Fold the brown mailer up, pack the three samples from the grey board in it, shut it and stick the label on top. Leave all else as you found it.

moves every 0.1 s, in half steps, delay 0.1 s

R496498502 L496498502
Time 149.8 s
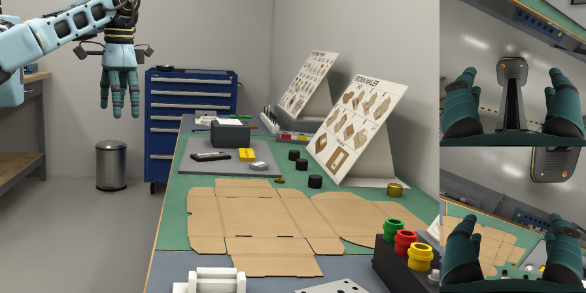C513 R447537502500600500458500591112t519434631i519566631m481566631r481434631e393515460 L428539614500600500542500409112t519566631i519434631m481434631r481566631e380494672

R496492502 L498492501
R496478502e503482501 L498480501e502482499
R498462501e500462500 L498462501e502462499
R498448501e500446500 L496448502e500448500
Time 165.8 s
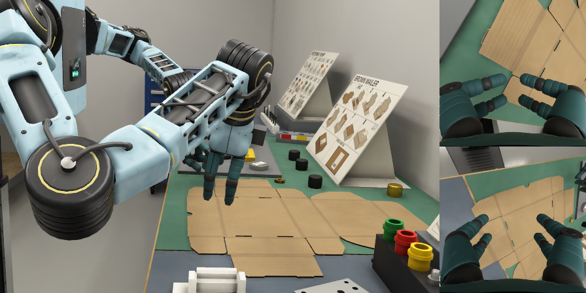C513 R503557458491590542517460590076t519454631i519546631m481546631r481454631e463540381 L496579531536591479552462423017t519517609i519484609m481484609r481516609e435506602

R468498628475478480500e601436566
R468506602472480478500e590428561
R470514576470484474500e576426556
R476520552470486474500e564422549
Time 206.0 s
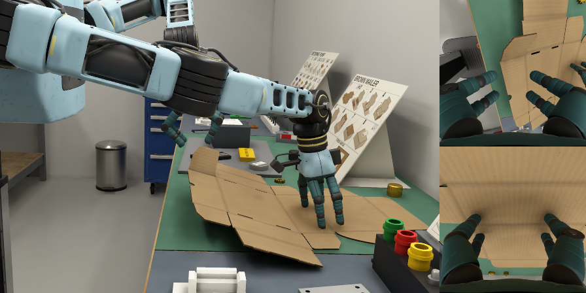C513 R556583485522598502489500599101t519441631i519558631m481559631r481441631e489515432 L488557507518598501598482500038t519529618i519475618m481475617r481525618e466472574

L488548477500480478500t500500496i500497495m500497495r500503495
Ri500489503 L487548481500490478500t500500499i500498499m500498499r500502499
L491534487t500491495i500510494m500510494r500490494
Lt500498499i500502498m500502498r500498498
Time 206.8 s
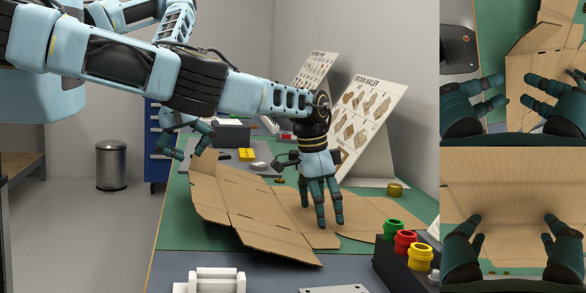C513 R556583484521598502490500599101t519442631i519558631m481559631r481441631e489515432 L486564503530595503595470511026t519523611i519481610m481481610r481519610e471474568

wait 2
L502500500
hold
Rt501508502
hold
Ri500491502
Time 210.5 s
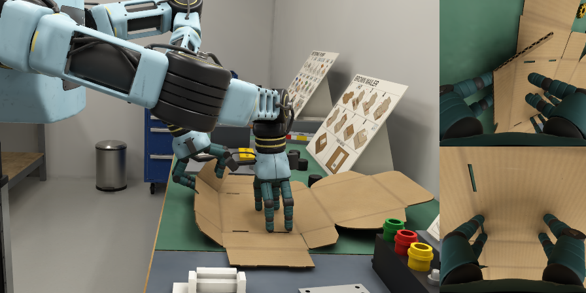C513 R529584476510599501490500599094t518447631i519557631m481554631r481446631e489516408 L497579511543590505589456511042t519528612i519470614m481469615r481528612e474483569

R499520492i500496501 L500498524494486506500t500487493i500522488m500524486r500481488e475526542
Rt501498500 L497502510494484502500t500489493i500520488m500524485r500484489e486524525
Ri500495502 L496502504494482500500t500503501i500495500m500500496r500507503e490522519
Rt502497501i500494502 L494502502494480500500t500505503i500491505m500496500r500510507
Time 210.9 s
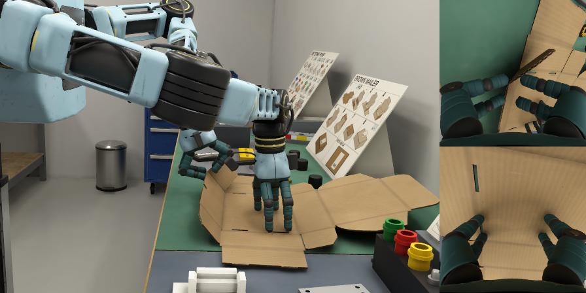C513 R529584477510600500489501599095t518447631i519558630m481554631r481446631e489517409 L498578517538592505591461517011t519516607i519489604m481484609r481510602e469487578

Ri500493502 L490502501492476499500m500494501
L490504499490472499500t500501501i500498502m500500499r500502502
Rt501497500i500493501 L488504497488466499500t500497498i500505498m500507496r500495498
Ri500492502 L486506497488462499500t500492495i500511494m500514492r500489494
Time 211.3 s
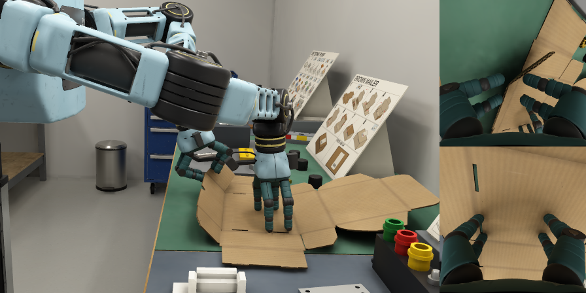C513 R529584477509600500489501599095t519446631i519557631m481554631r481446631e489516409 L497579518538592506587462532023t519521609i519482609m481477610r481519609e468491580

R499520490504502498500 L486504497486460499500t500488492i500517488m500521486r500483488
Rt501497500i500491502 L486504497486458499500t500488491i500517486m500522483r500484487e498516506
L486504497484456499500t500491494i500508494m500517487r500492494e498514504
Ri500490502 L486504497484454499500t500492496i500499503m500515489r500501503
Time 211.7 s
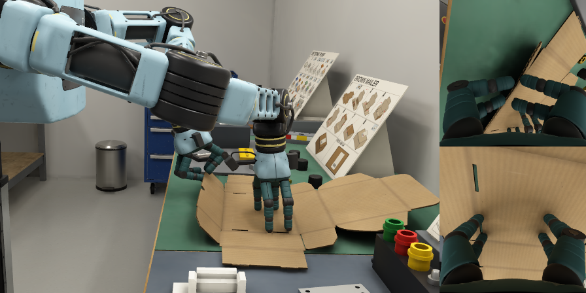C513 R529584477509600501489500599095t519446631i519557631m481554631r481446631e489517409 L495580518538592507579463549004t519517607i519497599m481481609r481504599e468493581

Ri500489502 L490504497484460501500t500494497i500493507m500514490r500506506
Rt500499500i500492502m500499500r500501500 L498504498486468499500t500494498i500494506m500513491
Rt500505501i500492502m500493501r500507501 L502500498492486501500t500503503i500488508m500495505r500512508
Rt499510501i500488501m500487501r500513501 L504498498498500500500t500506503i500487506m500490506r500517508
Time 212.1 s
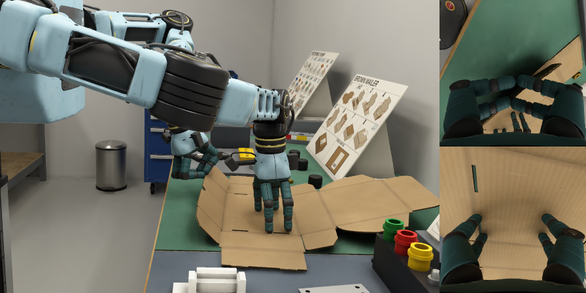C513 R529584476509600502489499599095t519443631i519554631m481554631r481446631e489517409 L493580518537593509567467566002t519512606i519495603m481490604r481505602e468496581

Rm500489501r500511501 L510496501506518500500i500489504m500488506r500518508
Rt500508501i500489501m500494500r500506500 L516496499510532501500t500506501i500492501m500488504r500511503
Rt500506502i500491502m500501500r500499500 L522494500516542503500t500505500i500493500m500488503
Ri500493502m500504500r500496500 L522494500516546503500t500506500i500493500m500489502r500503499e503472492
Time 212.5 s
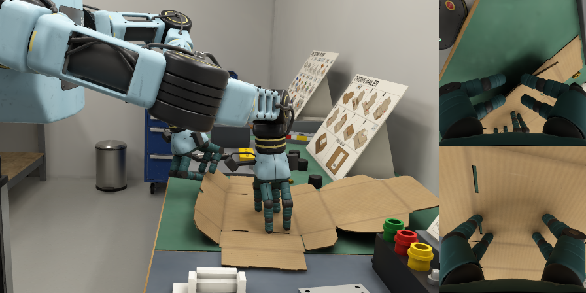C513 R529584476509600501490500599095t518444630i519555630m481543632r481457632e489517408 L493580518537592507570466563020t519519609i519482609m481479609r481521610e467495582

Rt500504501i500494501m500505499r500495499 L523492494518548501500t500505501i500495501m500491502r500503500e507472488
Ri500495501m500505499r500495499 L521492486518548501500t500503501m500493501r500502500
Ri500496501 L522494474518550501500m500494500
Rt500503501m500503500r500497500 L523494462516548501500m500495499
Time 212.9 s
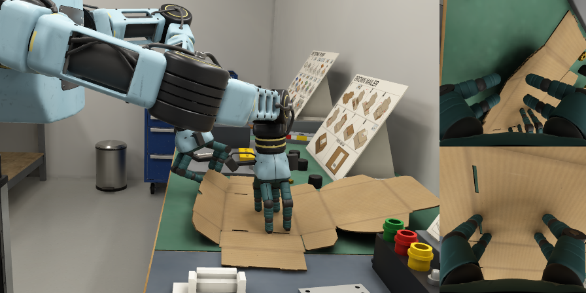C513 R529584476509600501490500599095t519444630i519555630m481547632r481453632e489517409 L496579518538592506584463540033t519525610i519476609m481473611r481524609e468491580

Ri500497501 L520492453514540499500m500496499
Rm500502500r500498500 L516490447512532495500
Rt500503501 L510488445509520491500m500496499
Rm500501500r500499500 L506488444507510487500e532496444
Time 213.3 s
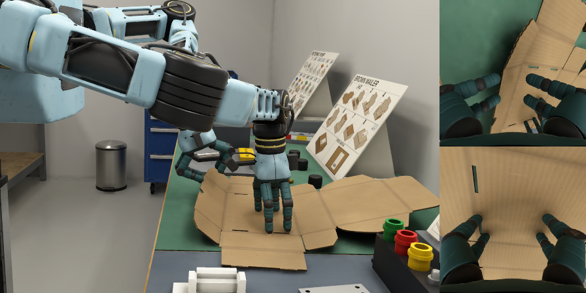C513 R529584476509600501490500599095t519444630i519555630m481550632r481450632e489517408 L498577512539592504591461516033t519525610i519476610m481474611r481525609e471489575

L503492456m500496499e526496454
hold
R498518496i500498501 L503498486m500497499
Rt500502501
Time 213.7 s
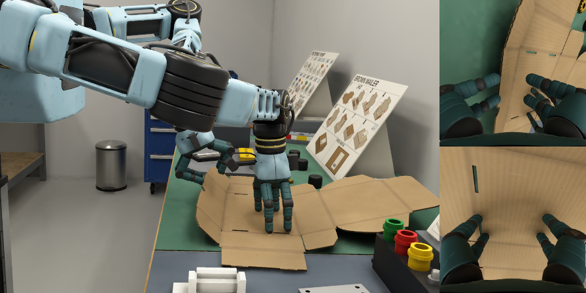C513 R529584476509600501490500599095t519444630i519555630m481551632r481449632e489517409 L499576505544590505589455511033t519525610i519476610m481474610r481525609e475488568

hold
Lm500497498
L496500498m500498498
L484502501
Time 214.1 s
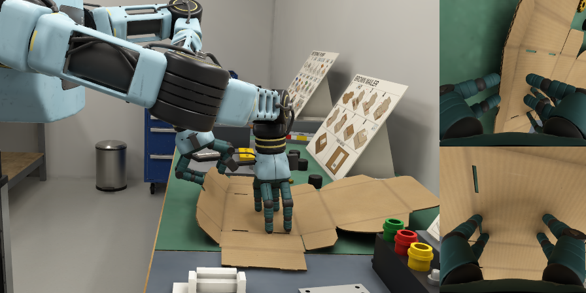C513 R529584476509600501490500599095t519444630i519555630m481551632r481449632e489517408 L499576505544589505589455511033t519525610i519476610m481474610r481525609e476488568

R498514498 L477506510500504498500
R498504498 L478510524500508496500
R498498500502502500500 L489518539500514494500m500499500
R502492500500508500500 L498524550501520490500m500499501
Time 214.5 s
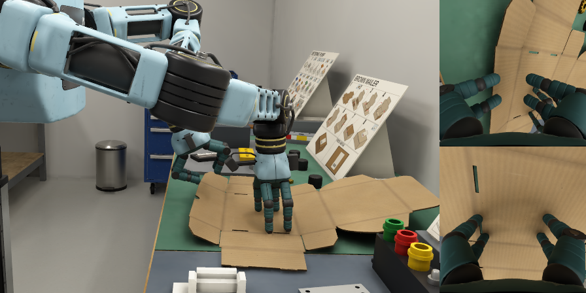C513 R529584476509600501490500599095t519444631i519556630m481551632r481449632e489517409 L496576506545589504588454509033t519525610i519476610m481475609r481525609e475489569

R506490498498516498500m500501500r500499500 L504526552501522490500e459524567
R510492499494524498500 L508524549501520492500e455532569
R510500497492524497500i500501500m500503500r500497500 L511520541500514494500e460534555
R506510498494518498500i500501500 L518514531e467530544
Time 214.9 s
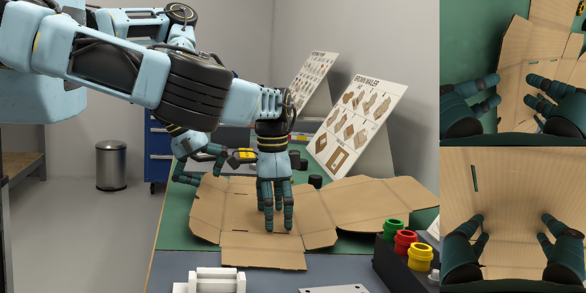C513 R530583476509600499499502600092t519446631i519554631m481552632r481448632e490516410 L497581515550587499587450499033t519525610i519476610m481475609r481525609e467493581

R504518498 L522510524t500499499i500502499m500502499r500498499e476524528
R500520498 L525508520t500497499i500505498m500505498r500495498e480518523
R500524496498502500500 L523508516t500495498i500507497m500507497r500493497e487512515
R500528498 L517506511t500501500i500499500m500499500r500501500e491508509
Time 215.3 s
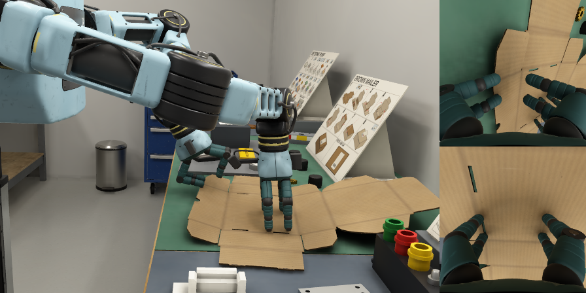C513 R531584476510599498504502600093t519446631i519555630m481554632r481446632e490517411 L500582519551586498586449497029t519523609i519478608m481477608r481522608e464496585

R500528498i500499501 L510502507498498502500t500499500i500501501m500501501r500499501e494506506
L507494509496494506500t500500501i500498502m500499502r500502502e487504513
Ri500499502 L507490509489486509500t500499500i500501500m500502500r500499500
L505490510483478509500t500495497i500508496m500508496r500492496
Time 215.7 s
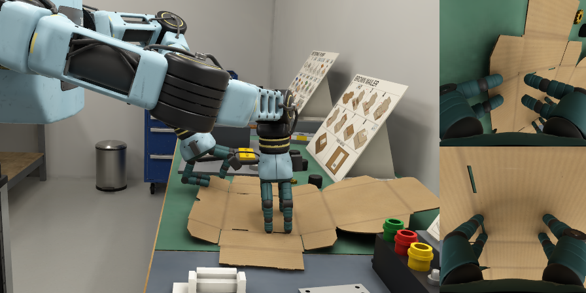C513 R531584476509600499504500600094t518446631i519555630m481554632r481446632e489517411 L502582520550587498587450499027t519522609i519479609m481479609r481521609e462497587

Ri500498503 L501494508479470508500t500491495i500514492m500514492r500486492
L500500506478464504500t500496501i500503501m500503501r500497501
R500526500 L496502506476462504500t500498499i500502500m500503500r500497500
L494504504474458502500t500501503i500495505m500496505r500505505
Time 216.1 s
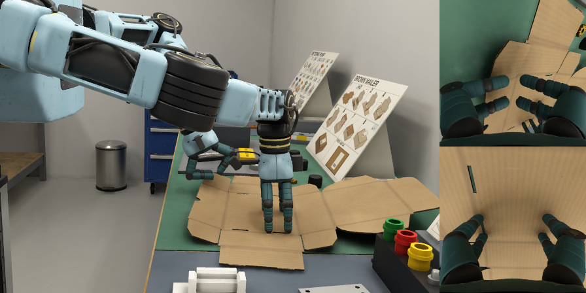C513 R531584476509600500504500600094t518446631i519555631m481554632r481446632e489517410 L502581521547588496587455518012t519516607i519487605m481487606r481513606e459499590

L492506503472458502500t500501501i500499502m500499502r500501502
L492508503472456502500t500498500i500502500m500502500r500498500
Ri500498502 L494508502474460500500t500499500i500501500m500501500r500499500
L494506502478466500500t500497498i500504498m500504498r500496498e487512509
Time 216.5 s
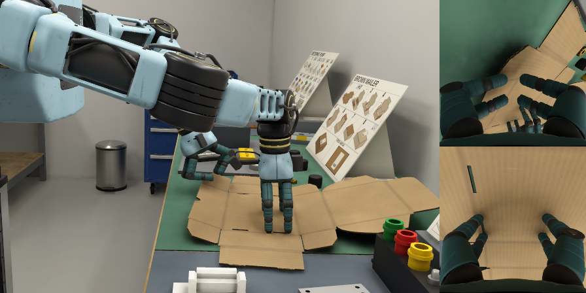C513 R531584476509600500504499600094t519445631i519555631m481554632r481446632e489517410 L500582522547588494581459541014t519516608i519486608m481486608r481514608e456501592

L496504502484476501500t500499501i500498502m500498501r500502501
L498504502492488501500r500502502
Ri500497502 L504500502502502500500t500503502i500493503m500495502r500505502
L510498501510516501500i500493502m500496501
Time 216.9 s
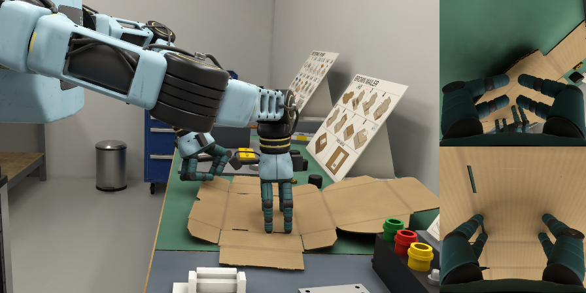C513 R531584476509600500504499600094t519445631i519555631m481554632r481446632e489517410 L499582522548587493574464557011t519514609i519487608m481487608r481514608e455503593

L514494501518528499500t500506500i500490502m500494501r500506500
L518492501524536500500i500491501
L518492499526542498500t500506500i500489501m500493500r500507500
L518492495528544498500i500494500
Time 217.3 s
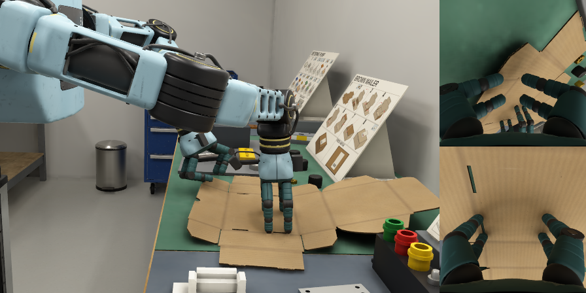C513 R531584476509600500504499600094t519445631i519555631m481554632r481446632e489517410 L501581522547588494580460546025t519520609i519478609m481481609r481519609e456501592

Re501508518 L517492489528544498500t500503500i500499500e530474476
L514494479528544500500i500501500e537476469
L510494469526540498500e543476459
Rt500501500 L507496458524536498500
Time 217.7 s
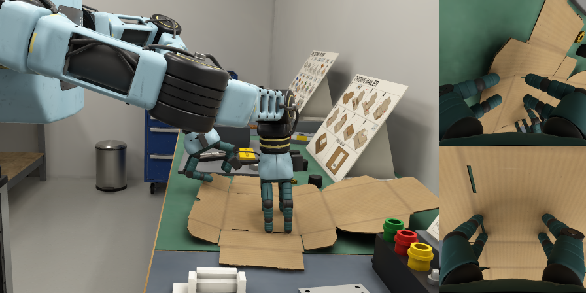C513 R531584476509600500504499600094t519445631i519555631m481554632r481446632e489517410 L503580520547588496587454519033t519524609i519475610m481476609r481524609e460498589

L504498446518528495500
L501498434511518491500
Ri500497501 L499500436505508490500
L497500456
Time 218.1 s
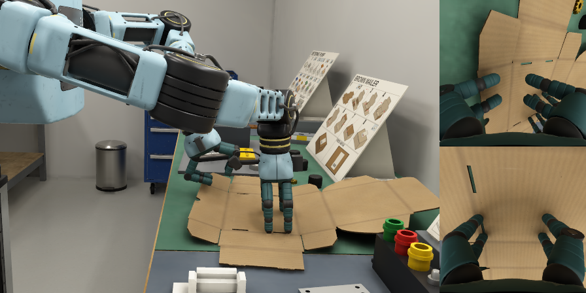C513 R531584476509600501504499600094t519445631i519555631m481554632r481446632e489517410 L504579513549587498587451498033t519524609i519475610m481476609r481524609e468496581

hold
hold
Ri500496502
L502502502
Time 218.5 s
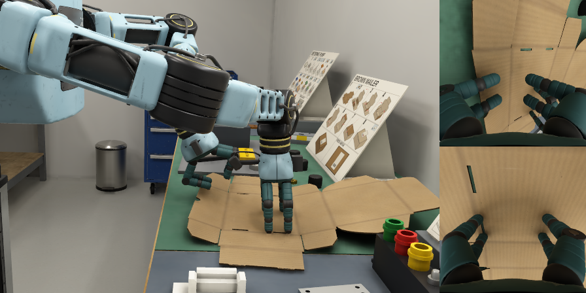C513 R531584476509600500504500600094t519445631i519555630m481554632r481446632e489517410 L503579507551586498586449497033t519524609i519475610m481476609r481524609e471498576

hold
hold
L504504502
Ri500496503 L504504504
Rt500502501
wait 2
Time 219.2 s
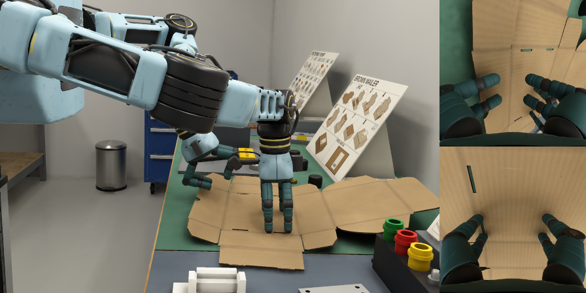C513 R531584476509600500504499600094t519445631i519555631m481554632r481446632e489517410 L503579507551586498586449497033t519524609i519475610m481476609r481524609e471498576

hold
L479498506499504508500
L457494511501506516500e489482513
L441498514500506520500
L439508513500504520500
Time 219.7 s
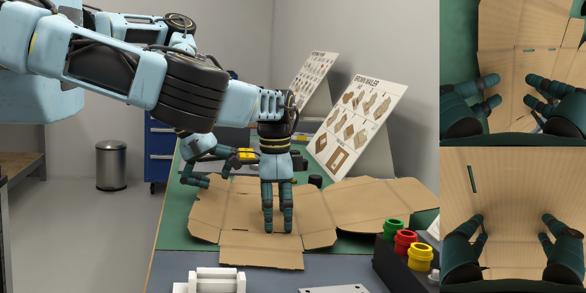C513 R531584476509600500504499600094t519445631i519555631m481554632r481446632e489517410 L501579508549587497587451496033t519524609i519475610m481476609r481524609e470497578

Ri500495502 L451522510501502516500
L465534507501500512500
L483540507501500508500
L496540504
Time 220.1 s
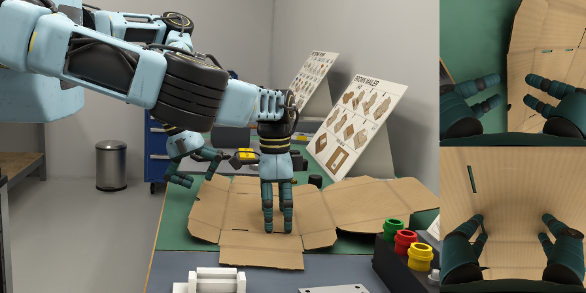C513 R531584476509600500504499600094t519445631i519555631m481554632r481446632e489517410 L491582509540592497591460494032t519524609i519475610m481476609r481524609e469498579

L508532503
L518522499
L524512500
L528506498
